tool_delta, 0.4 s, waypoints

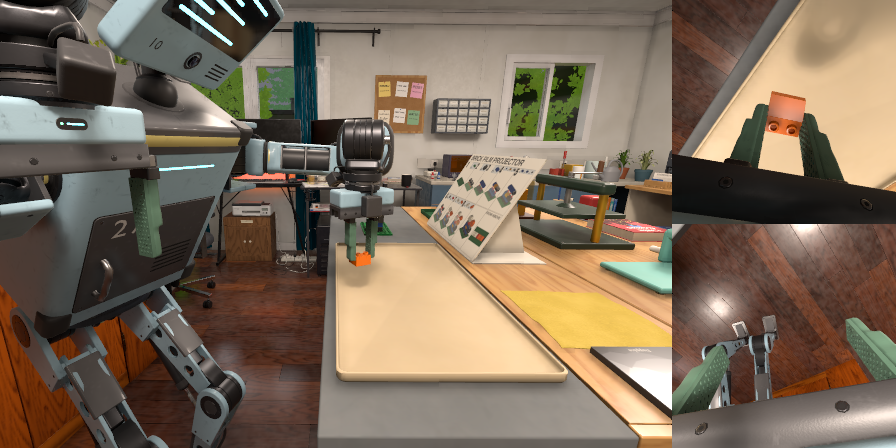R -203 95 243, 0 100 1, -41 0 -91, 110. L 49 201 591, 0 100 0, 90 0 43, 30. Base. Camera 1097, 0 24 97, 100 -1 0

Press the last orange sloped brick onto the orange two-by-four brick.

L582559478501501435471 B500500500
